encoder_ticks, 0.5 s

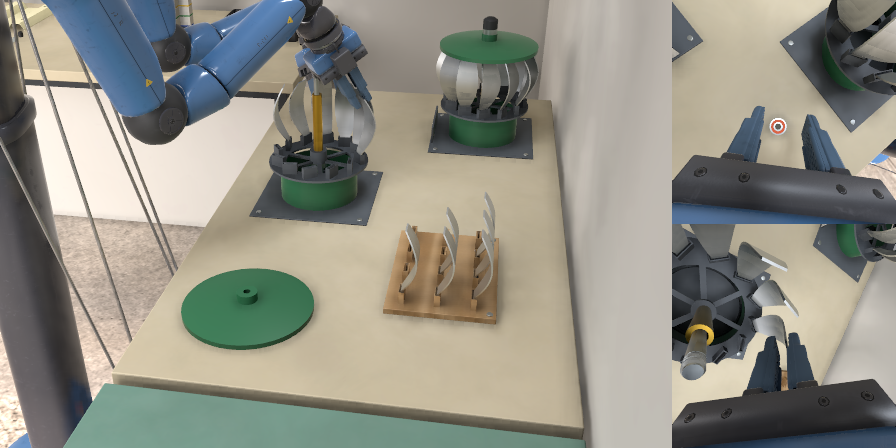R joints -41 16 104 -9 -92 106, 502 105 203, 44 18 -88, 81 34 48, 13. L joints 32 5 98 31 -103 95, 461 325 102, 24 -44 -86, -87 -50 1, 46. Torso joints 803. Base. Camera 424 -1307 750, 2 87 -50, 100 -3 -1
1582,2225,3228,1948,1000,3254,13,2417,2105,3166,2401,875,3125,46,803,0,0,2048

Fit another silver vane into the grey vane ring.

1697,2230,3237,1957,973,3250,13,2417,2105,3166,2401,876,3125,46,803,0,0,2048
